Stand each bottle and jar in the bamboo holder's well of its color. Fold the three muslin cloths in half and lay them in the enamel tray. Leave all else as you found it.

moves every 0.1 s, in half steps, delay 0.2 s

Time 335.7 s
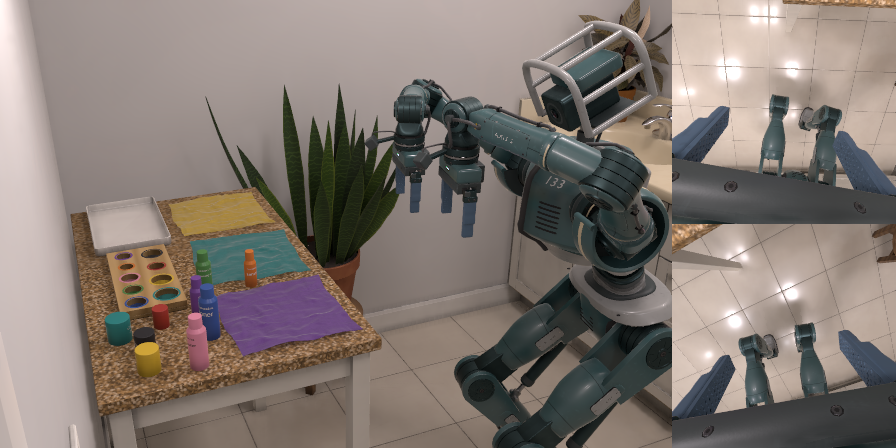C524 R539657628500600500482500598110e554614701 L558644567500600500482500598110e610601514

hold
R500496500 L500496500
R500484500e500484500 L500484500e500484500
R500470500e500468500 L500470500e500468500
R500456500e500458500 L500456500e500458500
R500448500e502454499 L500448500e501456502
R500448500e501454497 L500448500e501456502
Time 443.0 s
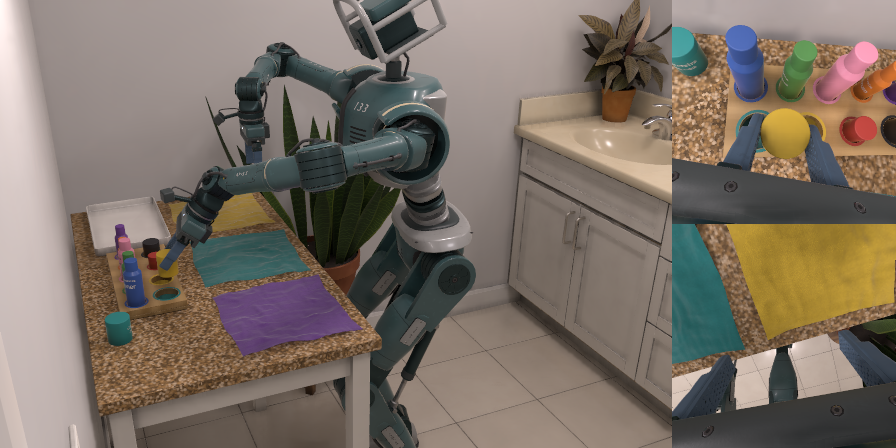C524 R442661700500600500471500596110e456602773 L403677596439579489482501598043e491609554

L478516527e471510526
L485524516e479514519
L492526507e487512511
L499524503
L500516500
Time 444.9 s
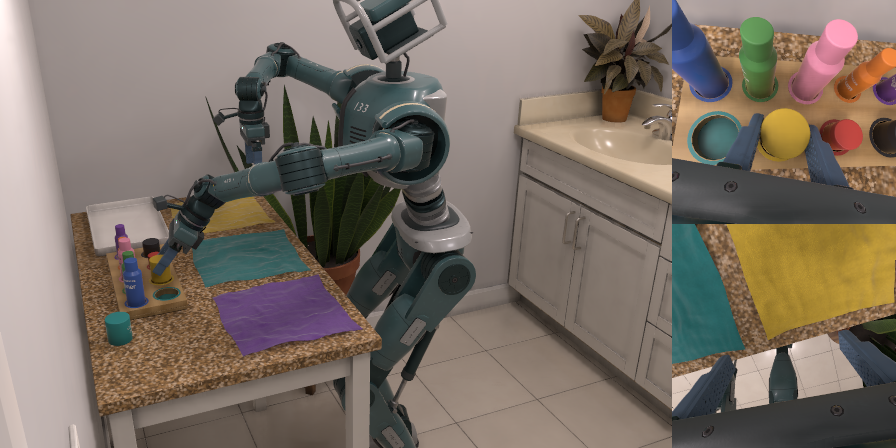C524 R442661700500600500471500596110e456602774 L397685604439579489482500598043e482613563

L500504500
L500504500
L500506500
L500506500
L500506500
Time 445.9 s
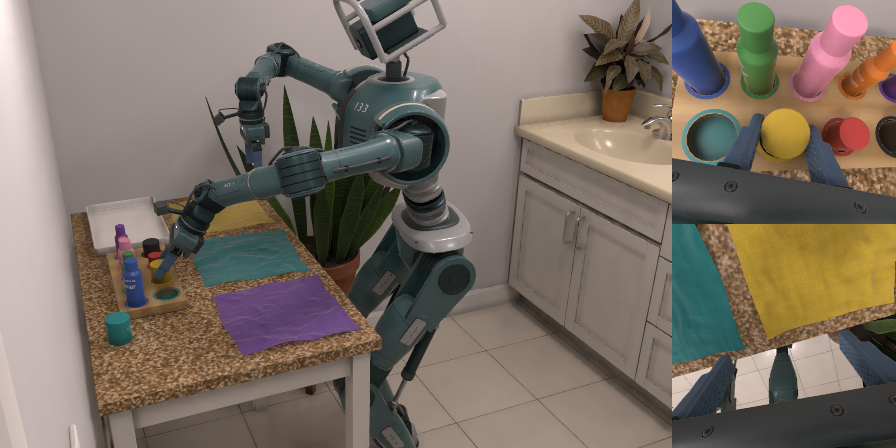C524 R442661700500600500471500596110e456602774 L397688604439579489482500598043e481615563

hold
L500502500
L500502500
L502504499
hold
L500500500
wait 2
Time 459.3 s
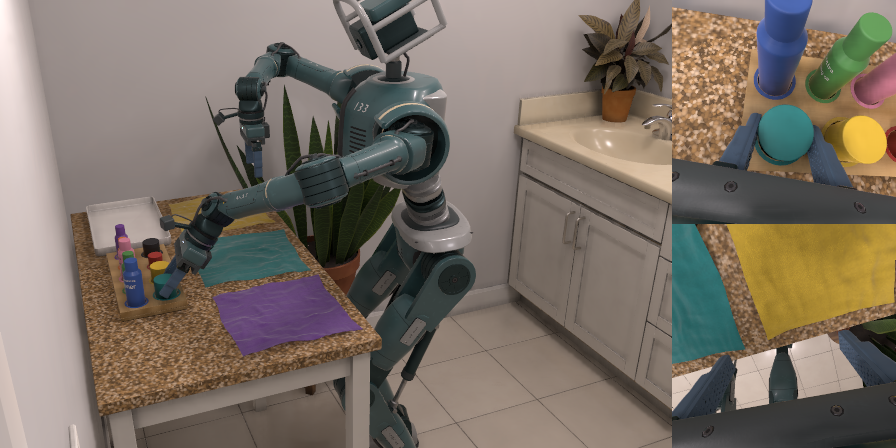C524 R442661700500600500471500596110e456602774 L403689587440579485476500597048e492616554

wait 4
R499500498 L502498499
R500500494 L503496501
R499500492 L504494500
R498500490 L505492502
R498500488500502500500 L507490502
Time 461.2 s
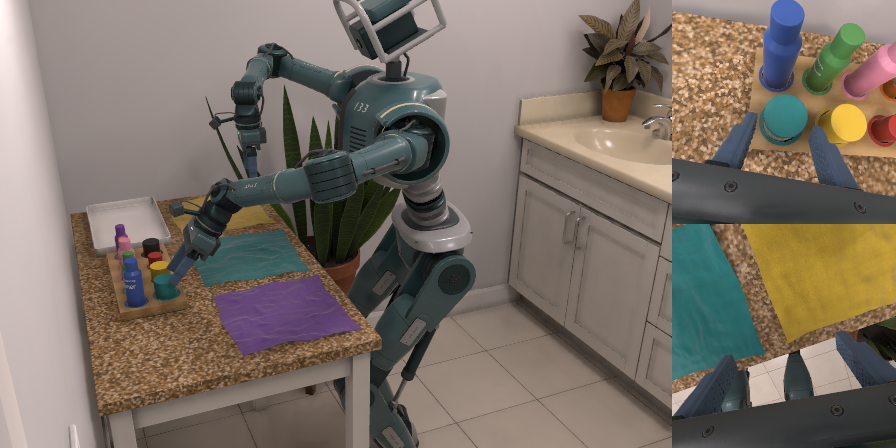C524 R440662690500600500477500597104e450600764 L408682588440578485476500597056e496612551

R501506468500518500500 L517476504499508496500
R500504466498518501496 L518476504498510494500
R498504467498522501500e490490467 L523478504498512494500e519480493
R500506466500524500494 L525478503497514493500
R499506464500526500500 L529482502496518491500
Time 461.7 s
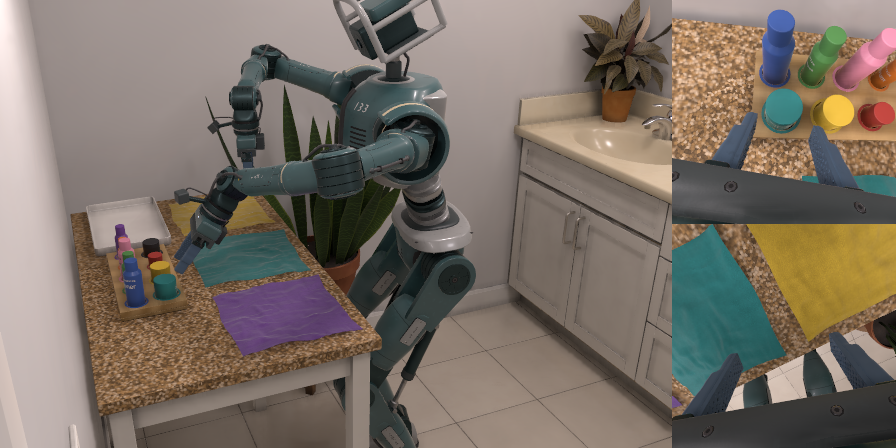C524 R440663681500600500493500600092e447600756 L413675589441580487481502598056e500610549

R501508463500526500495 L531486497494520489500
R501508463500528500500 L533490496494524489500
R503508463500530500494 L534490494495526487500
R500508461500532500500 L538494494494528485500
R502510461500534500495 L538496492492530486503
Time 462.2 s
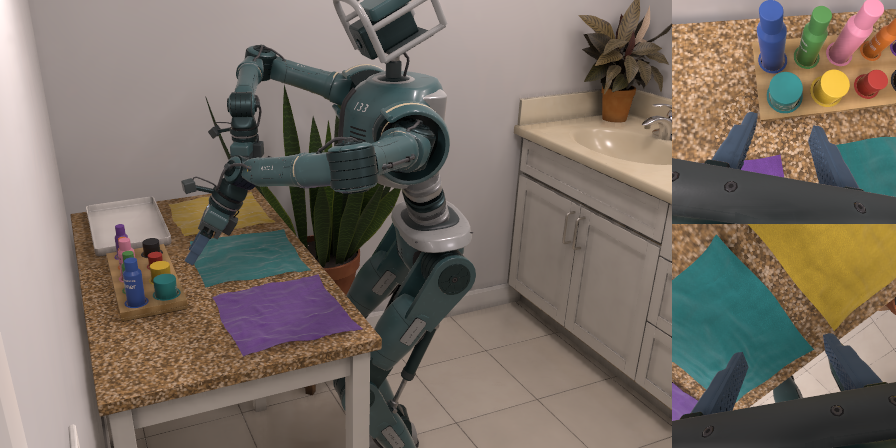C524 R440665672500600500517500599081e444599746 L421670589446584493498507600056e507606546

R502510461498534501500 L538498492492530486500
R503510463499532503496 L537498490492532484500
R503510463501532502500 L539500490492534484500
R503512463500534500497 L539502490492534484500
R505512462500534500500 L541502489494534483500e521498494
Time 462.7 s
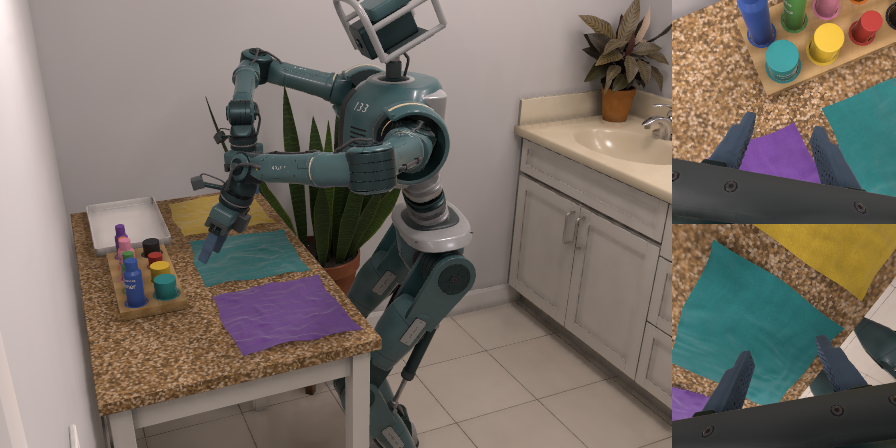C524 R441667661500600500546500589066e442599735 L431669587457590501526512596059e515606543

R505510462500532500500 L539502490494534483500e515494499
R505510462498530501500e502496461 L539504490492534484500
R505512462498528501497e502500465 L539506490492532484500
R504512464500526500500e501504463 L539506490492532484500
R504514466500526500500e502506465 L537506490492530484500
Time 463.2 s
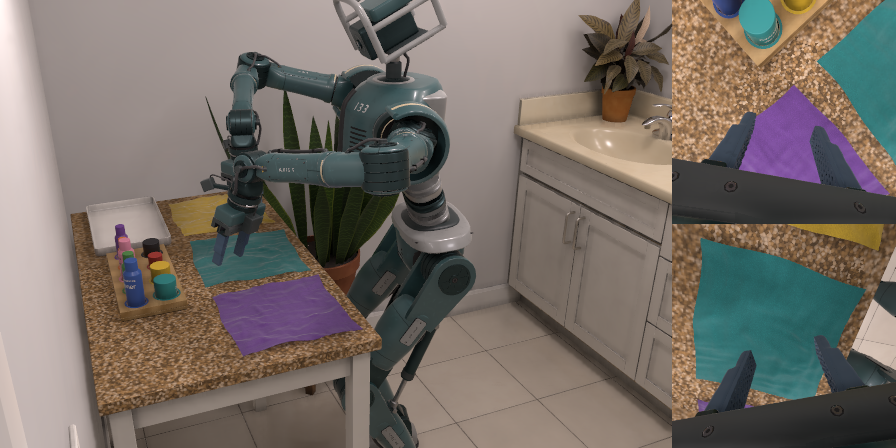C524 R442670652500600501568500573063e442599725 L440670584470595506554512584059e520605541

R504512466500524500500 L535508491492528486500
R506512466500522500500 L535508491493526488500
R507512467498520501500 L533510492493524488500
R507512467498518501500 L531510492496522489500
R506512470500514500500 L530512495496520491500
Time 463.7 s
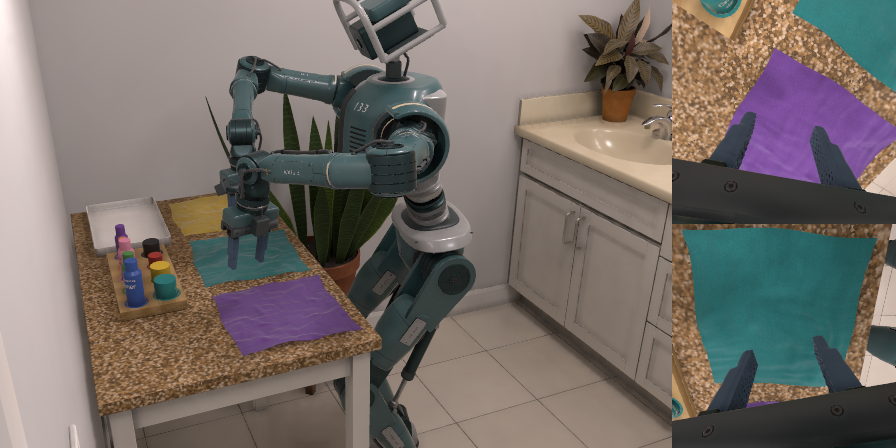C524 R443674642500600501585500553060e442601715 L451672581485599505577508563059e523606540

R505512473500512500500 L530514495496518491500
R505512474500510500500 L526514496495516491500
R505512474500508500500 L525514497495514493500
R506512476500506500500 L523514498498512494500
R506512476500506500500 L520516497499508496500
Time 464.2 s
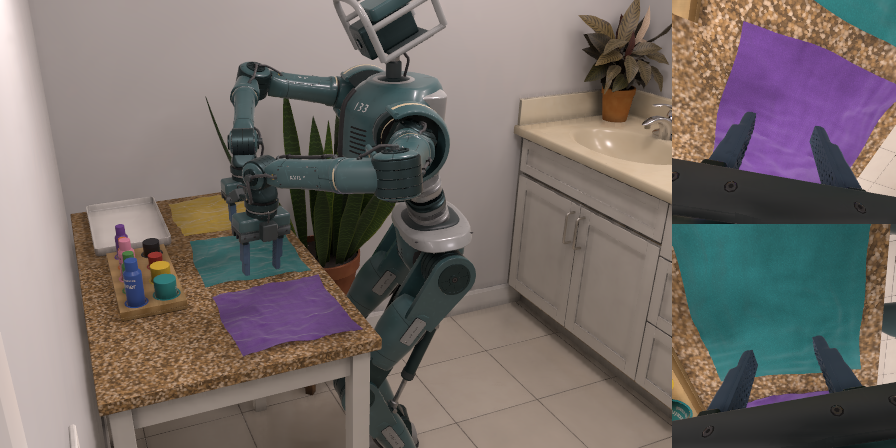C524 R445677634500600500591500541060e444603707 L459675580495600502588504547059e525608540

R505512479 L516516498499506496500
R506510481 L515514501499506496500
R506510483 L513512501499506496500
R505508485 L511512502
R504508488 L509512501
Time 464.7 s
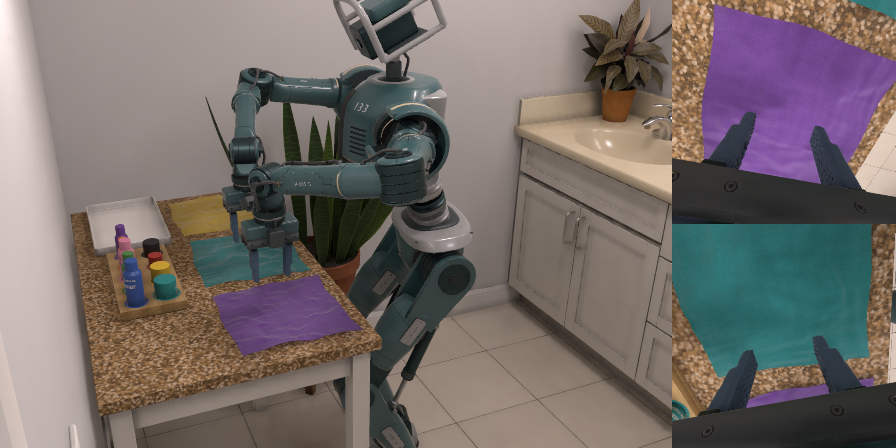C524 R447680628500600500593500538060e445606701 L464679579499600501592501540059e527609539

R503506490 L507510502500502500500
R504506492 L505508502
R502504493 L505508502e502510499
R502504495 Le502510499
hold
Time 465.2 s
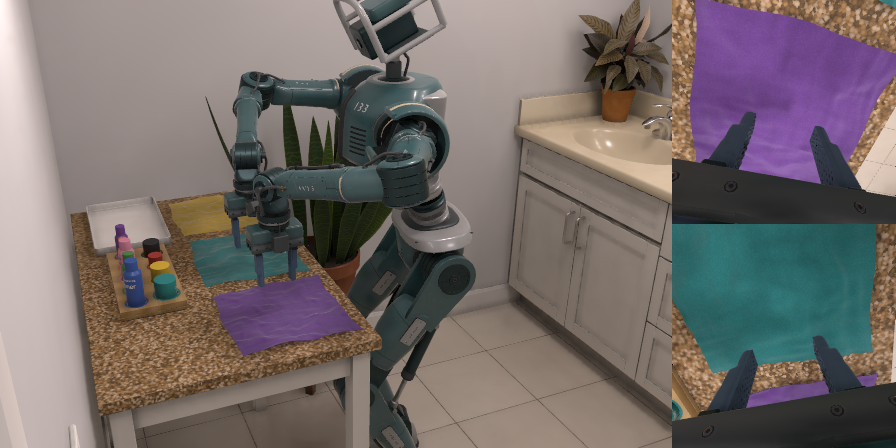C524 R448682625500600500593500538060e446607697 L466682580500600500593500538059e528610539

L500500500
R499500498
hold
hold
hold
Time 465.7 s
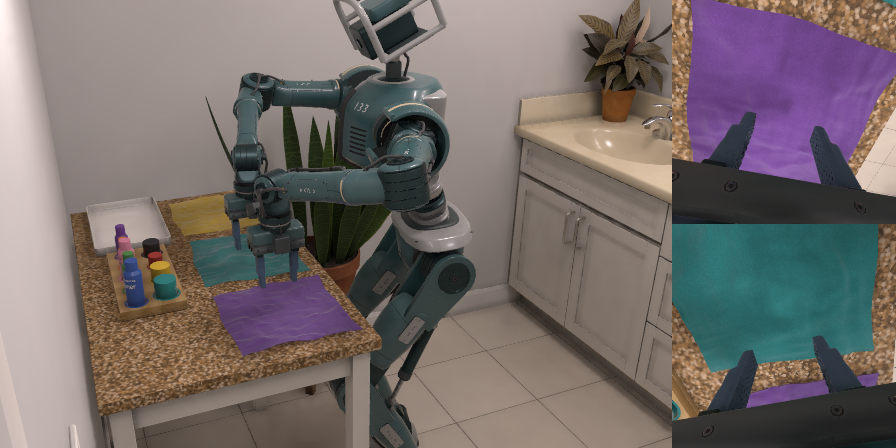C524 R448683624500600500593500538060e447608697 L467682580500600500593500538059e528612539

B499504500
B498511500
B497518500
B495525500
B494530499
B494533499
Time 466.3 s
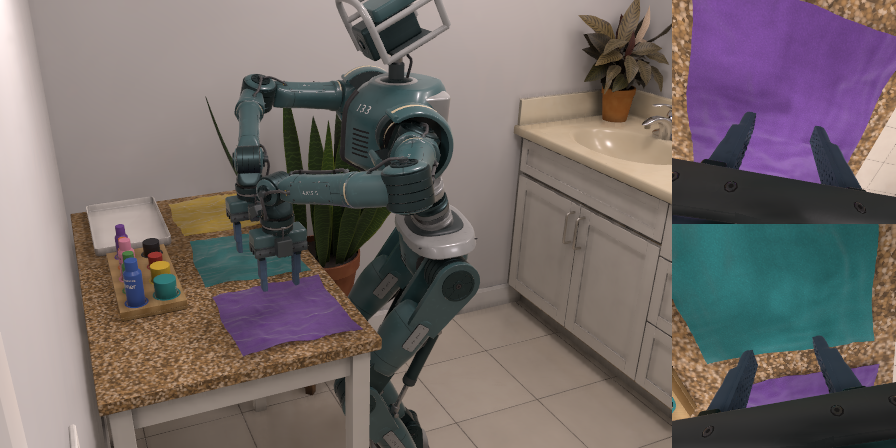C524 R450683619500600500593500538060e448608693 L469682575500600500593500538059e530612535

B494533499
B494532500
B494530500
B495526500
B496520499
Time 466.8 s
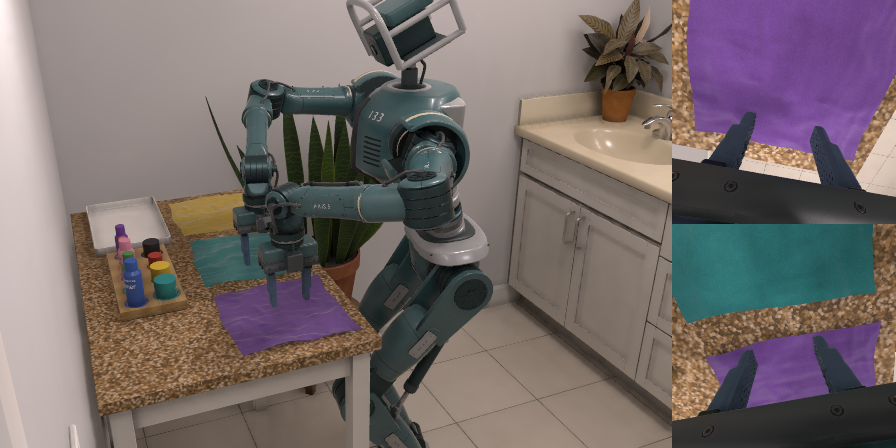C524 R456683605500600500593500538060e454608677 L474682561500600500593500538059e536612519

B497512499
B499505500
hold
hold
hold
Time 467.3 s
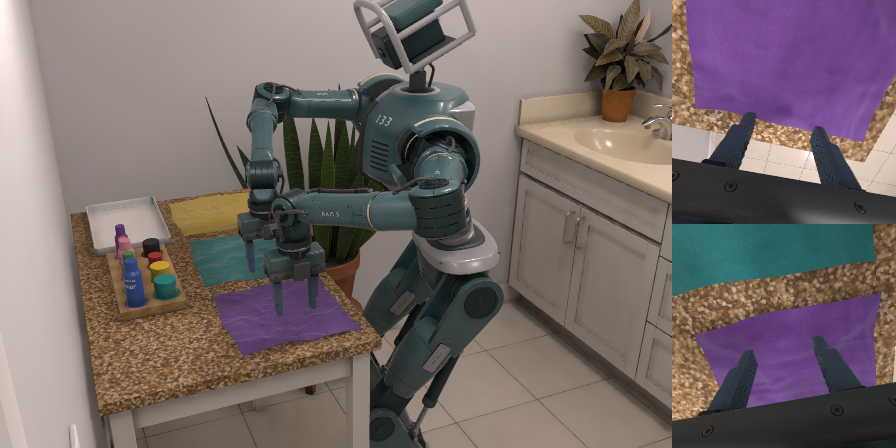C524 R459683596500600500593500538060e458608669 L478682552500600500593500537059e539612510

hold
R500504500 L500504500
R500510500 L500510500
R500516500 L500516500
R500522500 L502522499
R500528500 L502528499
